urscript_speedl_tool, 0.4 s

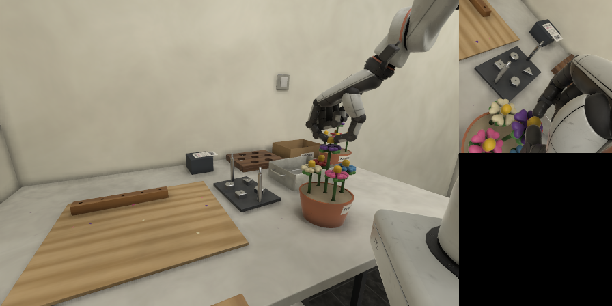R 279 136 569, 0 100 -1, -69 1 73, 4, tips 25 48 154, 26 82 157, 9 64 92, -14 60 82, -31 58 74. Base. Camera 365, 0 27 96, 100 1 0

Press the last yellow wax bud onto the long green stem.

speedl(in_tool([0.000, -0.002, 0.002, 0.00, 0.00, 0.00]), a=5)
rq_move(254)
set_thumb([0.000, 0.000, 0.000])
set_index([0.000, 0.000, 0.000])
set_middle([0.000, 0.000, 0.000])
set_ring([0.000, 0.000, 0.000])
set_little([0.000, 0.000, 0.000])
set_base([0.000, 0.000, 0.000])
